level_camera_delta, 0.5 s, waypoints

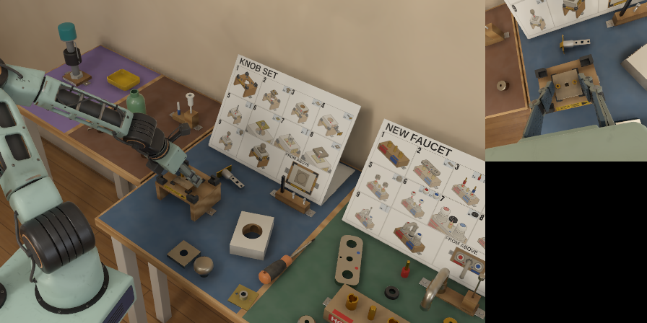R -144 1068 1147, 31 87 40, 78 1 -63, 59. Base. Camera 1963, 1 66 75, 100 -1 0

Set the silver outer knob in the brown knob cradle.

R500504500500500500491 B500499500
